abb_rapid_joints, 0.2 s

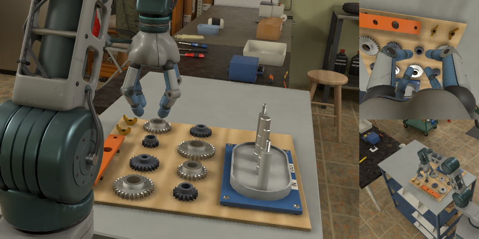R joints 3 6 20 89 1 71 31, 627 -72 103, 0 0 -100, 77 -64 0, 49, tips 0 -34 157, 34 0 158, 0 34 158, -34 0 158. Torso joints 580. Base. Camera -221 -210 436, 92 8 -39, 11 -99 5
MoveAbsJ [3.0,5.6,20.3,88.8,0.6,71.0,30.7], vmax, fine, tool0;
g_MoveTo 48.7;
Set_thumb [0.0,-33.6,157.1];
Set_index [33.6,0.0,157.7];
Set_middle [0.0,34.1,157.7];
Set_ring [-34.1,0.0,157.7];
Set_torso [579.7];
Set_base [0.0,0.0,0.0];

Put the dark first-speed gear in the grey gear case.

MoveAbsJ [2.1,7.1,22.3,92.9,0.3,65.0,36.9], vmax, fine, tool0;
g_MoveTo 48.6;
Set_thumb [0.0,-33.6,156.8];
Set_index [33.9,0.0,157.4];
Set_middle [0.0,34.4,157.4];
Set_ring [-34.5,0.0,157.4];
Set_base [0.1,0.0,0.0];
